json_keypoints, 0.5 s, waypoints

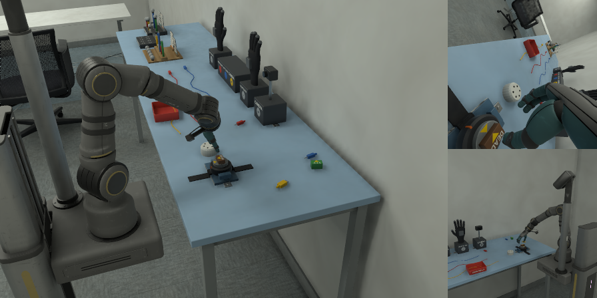R 409 174 98, 31 0 -95, 0 100 0, 45, tips 13 11 105, 18 69 106, 4 69 105. Base. Camera 96 -962 795, 25 82 -52, 95 -31 -4
{"arm": {"points": [371.8, 173.7, 212.2, 409.0, 141.4, 98.0, 408.7, 206.7, 98.1], "thumb": [12.6, 11.1, 104.5], "index": [17.9, 68.9, 105.6], "middle": [3.6, 69.1, 105.2]}, "base": [0.0, 0.0, 0.000]}

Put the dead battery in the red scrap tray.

{"arm": {"points": [369.4, 151.7, 209.4, 406.5, 117.8, 95.3, 406.8, 185.4, 95.4], "thumb": [12.6, 8.9, 104.5], "index": [17.6, 69.7, 104.6], "middle": [3.6, 70.0, 105.3]}}
